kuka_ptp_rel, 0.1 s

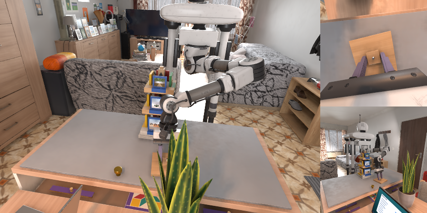R joints -43 102 105 113 101 69 -82, 743 -81 36, 26 4 -96, 14 -99 -1, 40. Torso joints 675. Base. Camera 1321 -32 568, -88 -13 -46, -16 99 3

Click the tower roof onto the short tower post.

PTP_REL {A1 0.08, A2 -0.03, A3 0.00, A4 -0.05, A5 -0.03, A6 0.01, A7 0.00}
GRIP(0.0)
